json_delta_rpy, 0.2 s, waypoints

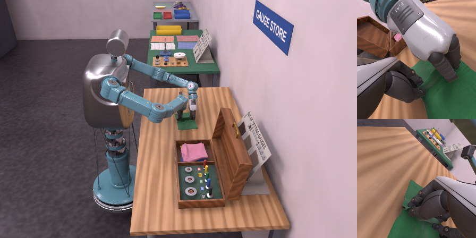R 477 -13 28, 0 -1 -100, 10 100 -1, 0, tips 13 38 125, 23 50 126, 5 52 126. L 564 -13 27, 0 0 -100, -8 100 0, 0, tips 16 -37 124, 25 -51 125, 5 -51 124. Base. Camera 368 -1783 1143, 5 84 -53, 100 -5 0

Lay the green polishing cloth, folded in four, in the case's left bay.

{"right": {"position": {"x": -1.0, "y": 1.0, "z": 24.0}, "rotation": {"roll": 0.0, "pitch": 0.0, "yaw": 0.5}, "thumb": {"thumb_x": 4.5, "thumb_y": 25.3, "thumb_z": -10.0}, "index": {"index_x": -3.1, "index_y": -11.7, "index_z": -4.9}, "middle": {"middle_x": 0.7, "middle_y": -11.5, "middle_z": -6.1}}, "left": {"position": {"x": 0.0, "y": 1.0, "z": 25.0}, "rotation": {"roll": 0.0, "pitch": -0.1, "yaw": 0.0}, "thumb": {"thumb_x": 1.2, "thumb_y": -21.6, "thumb_z": -8.5}, "index": {"index_x": -3.7, "index_y": 10.6, "index_z": -4.6}, "middle": {"middle_x": 0.6, "middle_y": 7.3, "middle_z": -3.9}}, "base": {"forward": 0.0, "left": -0.1, "turn_left": 0.0}}
